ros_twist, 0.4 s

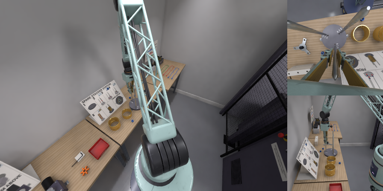R 579 -461 191, -1 0 -100, 27 96 0, 19. Camera 25 141 908, 39 -60 -70, -84 -54 0

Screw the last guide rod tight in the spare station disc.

twist: {linear: {x: 0.000, y: 0.001, z: -0.001}, angular: {x: 0.01, y: 0.00, z: 1.54}}
gripper: {position: 0.019}
